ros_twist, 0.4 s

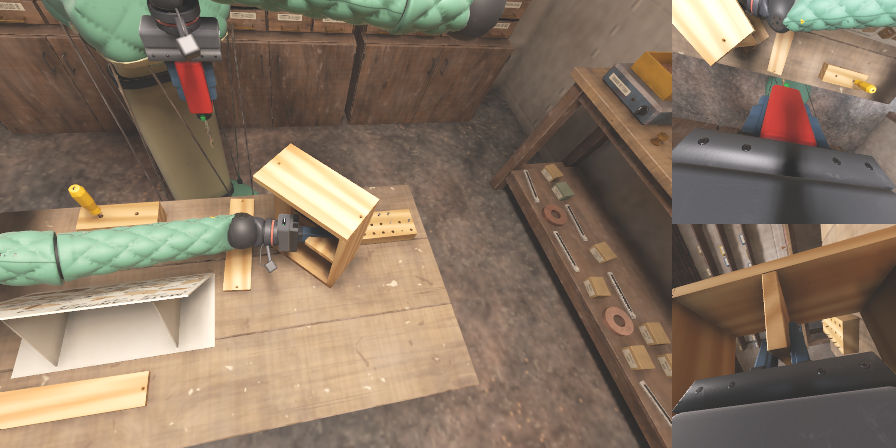R 676 105 158, 58 81 0, 0 0 -100, 15. L 416 -43 449, 0 0 -100, -42 -91 0, 42. Base. Camera 950 -181 868, -35 39 -85, 58 80 13

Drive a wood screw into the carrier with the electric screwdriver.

right_twist: {linear: {x: 0.000, y: 0.001, z: 0.000}, angular: {x: 0.00, y: 0.00, z: 0.00}}
right_gripper: {position: 0.000}
left_twist: {linear: {x: 0.139, y: 0.244, z: 0.042}, angular: {x: 0.00, y: 0.00, z: 0.00}}
left_gripper: {position: 0.032}
cmd_vel: {linear: {x: 0.000, y: 0.000}, angular: {z: 0.000}}
